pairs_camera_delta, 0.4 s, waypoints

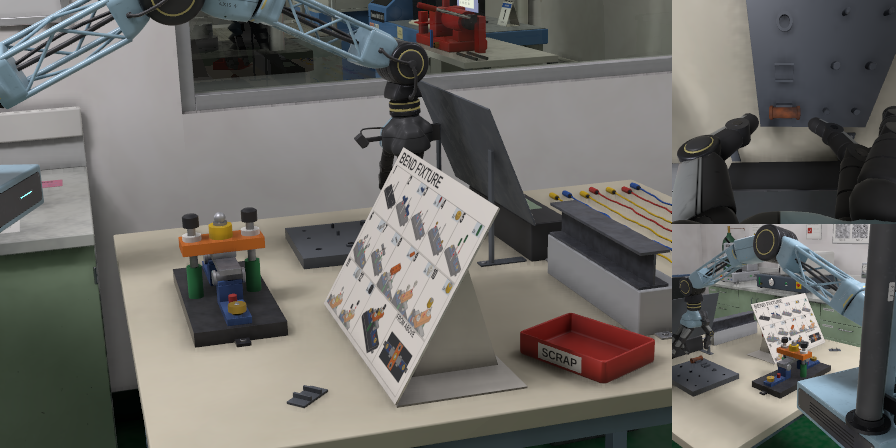R 149 -41 2110, 9 96 27, -16 -26 95, 68, tips 0 -47 176, 30 124 157, 0 44 178, -30 125 157. Base. Camera 642, -4 -96 -27

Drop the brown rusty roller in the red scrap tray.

position x=+10 y=+4 z=+8 rotation rx=+0.5 ry=-0.7 rz=-1.2 grip=+1 thumb thumb_x=+0 thumb_y=+0 thumb_z=+0 index index_x=+0 index_y=+0 index_z=+0 middle middle_x=+0 middle_y=+0 middle_z=+0 ring ring_x=+0 ring_y=+0 ring_z=+0 | base forward=+0 left=+0 turn_left=+0.0
